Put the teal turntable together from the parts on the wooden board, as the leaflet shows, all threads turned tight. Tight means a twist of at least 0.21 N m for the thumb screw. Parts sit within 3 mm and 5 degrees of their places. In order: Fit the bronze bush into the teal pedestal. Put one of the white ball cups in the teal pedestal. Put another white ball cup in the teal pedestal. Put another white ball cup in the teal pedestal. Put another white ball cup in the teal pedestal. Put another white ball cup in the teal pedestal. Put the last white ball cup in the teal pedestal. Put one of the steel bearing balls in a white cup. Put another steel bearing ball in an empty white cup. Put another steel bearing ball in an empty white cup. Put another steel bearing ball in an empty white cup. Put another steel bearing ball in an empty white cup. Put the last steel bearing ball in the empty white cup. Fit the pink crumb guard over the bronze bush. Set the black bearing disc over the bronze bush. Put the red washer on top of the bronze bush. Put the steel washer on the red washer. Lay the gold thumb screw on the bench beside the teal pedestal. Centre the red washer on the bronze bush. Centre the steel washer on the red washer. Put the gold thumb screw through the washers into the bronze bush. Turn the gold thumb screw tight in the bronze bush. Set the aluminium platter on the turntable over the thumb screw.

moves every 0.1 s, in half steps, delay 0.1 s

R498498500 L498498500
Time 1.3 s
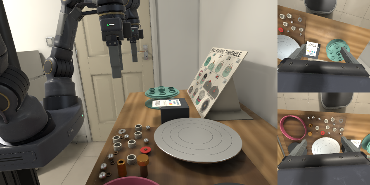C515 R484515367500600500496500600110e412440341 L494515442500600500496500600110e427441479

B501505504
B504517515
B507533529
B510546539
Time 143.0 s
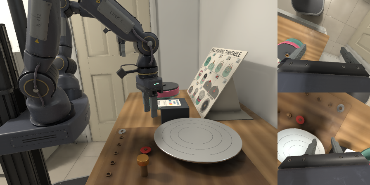C515 R504558385500600500461500592045e448445376 L474515527500600500481500598110e398439523

R473526398500490500500
R475528406500494500500
R481526430
R487522458
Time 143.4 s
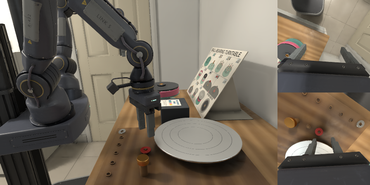C515 R499563367500600501456499590045e447446371 L474515527500600500481500598110e398439523

R494514484
hold
hold
R500498500
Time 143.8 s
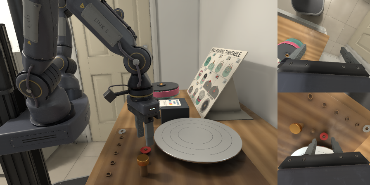C515 R498566364500600501456499590045e448447369 L474515527500600500481500598110e398439523

R500500500
R498518500
R498536502
R496542502
R498534502
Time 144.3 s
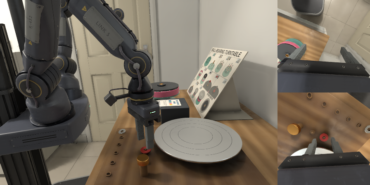C515 R499571364500600501456499590045e452450369 L474515527500600500481500598110e398439523

R498518500
hold
hold
R498498502498498500460
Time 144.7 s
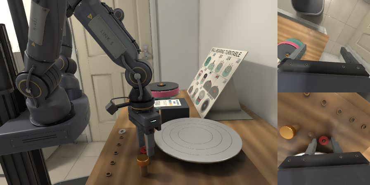C515 R498574364500600501456499590045e454451369 L474515527500600500481500598110e398439523

R498498502498498500460
R498498500500500500460
hold
R498498500500500500468
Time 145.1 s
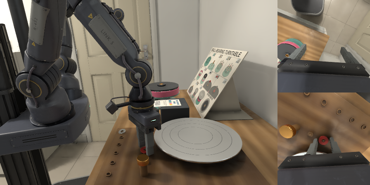C515 R498574364500600500456500590031e454451369 L474515527500600500481500598110e398439523

hold
R498496500
R498484500
R500466504
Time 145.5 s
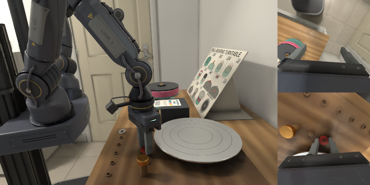C515 R498574364500600500456500590031e454451369 L474515527500600500481500598110e398439523

R506446528
R513438556
R519444584
R525458598
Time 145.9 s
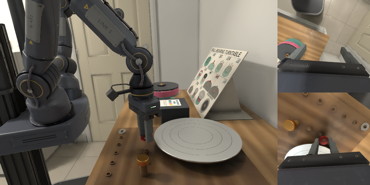C515 R500563371500600500456500590031e448446373 L474515527500600500481500598110e398439523

R527466608
R527470606
R525470610
R525472608
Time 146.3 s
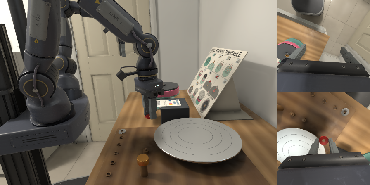C515 R505557390500600499456500590031e449445378 L475515527500600500481500598110e398439523

R525474606e521502550
R527474608
R527476608
R527476608
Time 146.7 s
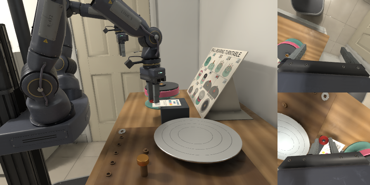C515 R511551415500600499456500590031e455446390 L474515527500600500481500598110e398440523

R527476608
R525476606
R525476608
R527476608
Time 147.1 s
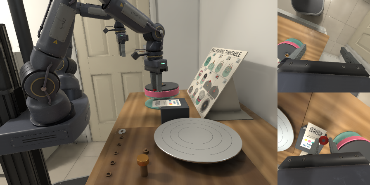C515 R516547435499600500456500590031e459448399 L474515527500600500481500598110e398440523

R527476608
R527478606
R525478602
R523478598
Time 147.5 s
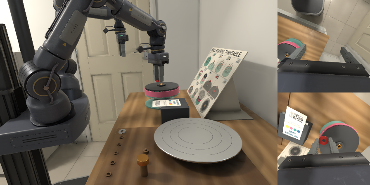C515 R522542457499600500456500590031e464454413 L474515527500600500481500598110e398440523

R517482578
R511488550
R506494522
hold
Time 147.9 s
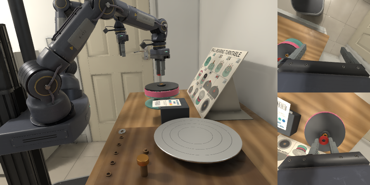C515 R525539474499600499456500590031e468461424 L474515528500600500481500598110e398440523

hold
hold
R498514496
R498530496
R500546496
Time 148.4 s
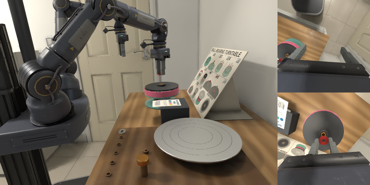C515 R526540475500600500456500590031e468462425 L474515527500600500481500598110e398440523

R500550496
R500542496
R498528498500500498510
R498514498
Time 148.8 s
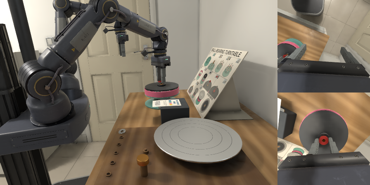C515 R526549474500600500456500590031e470464426 L474515527500600500481500598110e398440523

hold
hold
hold
hold
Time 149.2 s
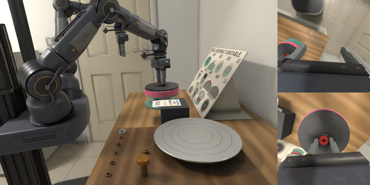C515 R526551474500600500456501590040e471465426 L474515527500600500481500598110e398440523

R498496498
R496484494
R490472484502498500500
R473468458502494500500
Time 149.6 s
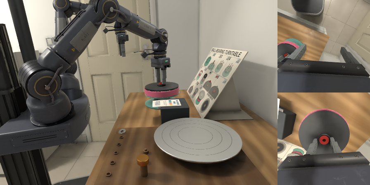C515 R526549474500600500456500590041e470464426 L474515528500600500481500598110e398440523

R453474429500490500500
R441488411500486500500
R439502405500484500500
R437512401500482502500
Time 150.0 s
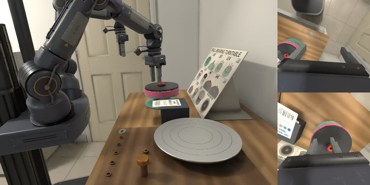C515 R517546460501600500449500586041e464454415 L474515527500600500481500598110e398440523

R437518405498482502500
R439526407498482500500
R439530407500482500500
R441534407500482500500
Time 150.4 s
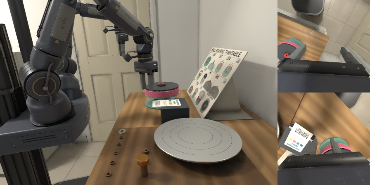C515 R504550441501600500438500579041e456447400 L474515527500600500481500598110e398440523

R439536407500482500500
R441538413500484500500
R441540411498482502500
R443542411498482502500
